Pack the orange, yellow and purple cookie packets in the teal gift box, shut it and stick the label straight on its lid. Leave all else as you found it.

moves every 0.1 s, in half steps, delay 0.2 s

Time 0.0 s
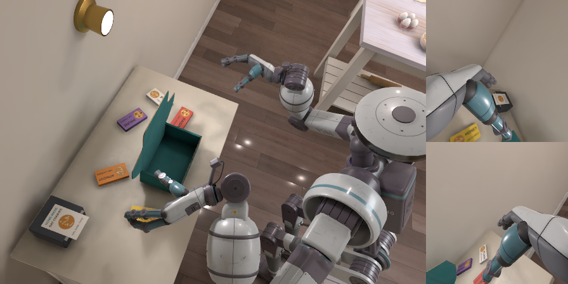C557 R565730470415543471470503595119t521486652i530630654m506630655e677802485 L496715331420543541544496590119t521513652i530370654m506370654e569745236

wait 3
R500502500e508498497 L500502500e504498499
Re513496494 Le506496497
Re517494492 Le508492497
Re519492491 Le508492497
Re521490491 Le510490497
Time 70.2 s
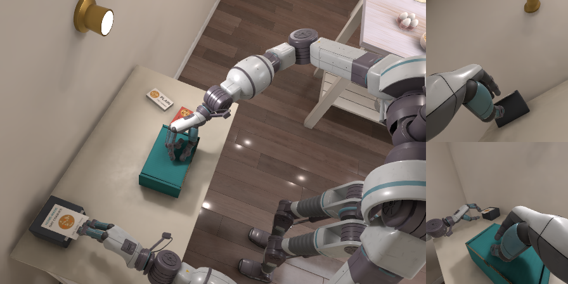C557 R519754386492569428403478489004t523541652i524577655m509554593e635706500 L455757315418550527547587484026t521465653i530420655m506419654e614749247

L462500512i500506500m500505500
R502520500t484485501 L472502512t500496500i500506499m500505500
L482500504t500496500i500507499m500505500
L492502502t500496500i500506500m500505500
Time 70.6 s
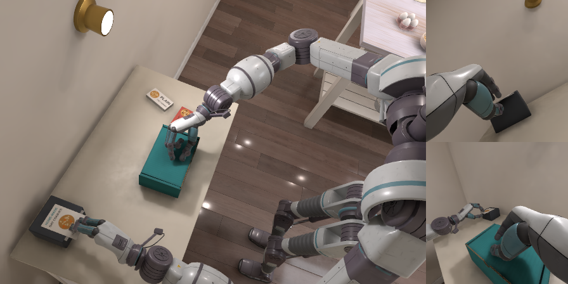C557 R519754386492569428403478490005t523541653i524577655m509554593e635706500 L448757318418550527547587484015t522461653i530427655m506425654e607749251

Rt484484500 Lt500496500m500505500
Rt484484500 Lt500496500i500499500m500505500
Rt484483500 Lt500495500m500505500
Lt500495500m500501500
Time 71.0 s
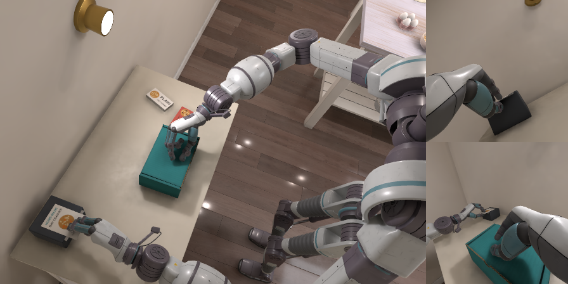C557 R519753386492569428403477490005t522541653i524577655m509554593e635706500 L447757318418550527547587484005t522457653i530432655m506430654e607749251

Rt484483500 Lt500499499i500502499m500501499
R500514502t484482500 L494498501t500495498i500505499m500503498e499506506
R498500502t483482500e500498502 L492488502t501490496i500509497m500506497e503510516
R491482508e495486505 L492478502t501487496i500509497e505516524
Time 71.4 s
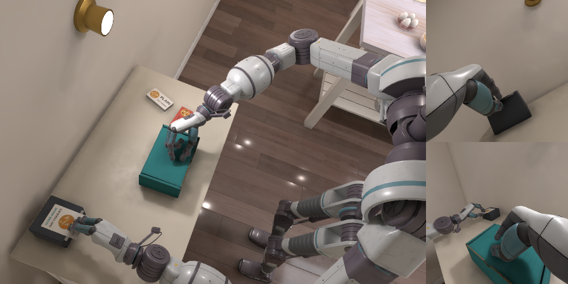C557 R519753386492569428403477490005t522540653i524577655m509554593e635706500 L447757318418550527547587484003t522454653i530431654m506431655e607749251

R480464514e486470509 L491466504e501514526
R464464524t492491500e475460507 L491458504m501504498e487492495
R447470531t504503501e466454503 L487444505e466456454
R436482538t513512501e463458497 L490438502i499507498e456432427
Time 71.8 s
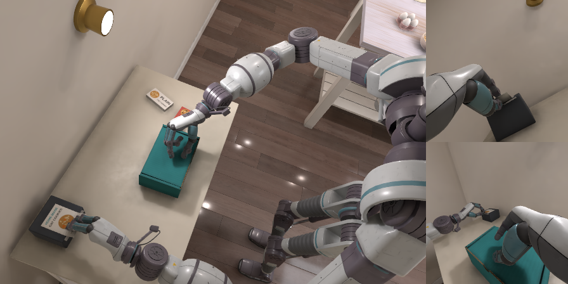C557 R517749387492569428403478489021t507524653i524577655m509554593e633702501 L446752318418550527548586484000t522451652i530435654m506435653e607751253

R434492538t514514500e465476491 L504444497e465426419
R436494538t509511499e472496485 L511446496i499507497e475434430
R439490539 L513446495e482442442
R448492535 L512462498e490460461
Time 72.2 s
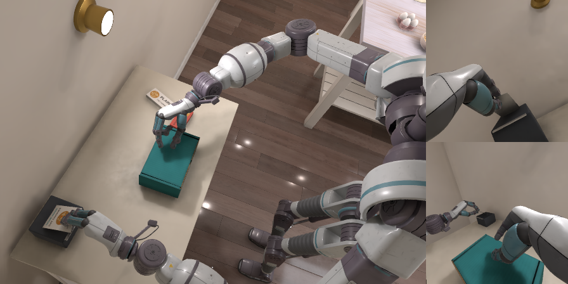C557 R506745394492569428403478489012t517533654i524577655m509554593e627696501 L445741319418550527548587485000t522451652i530435654m506434653e600741242

R461496527
R473498516 L502500500
hold
hold
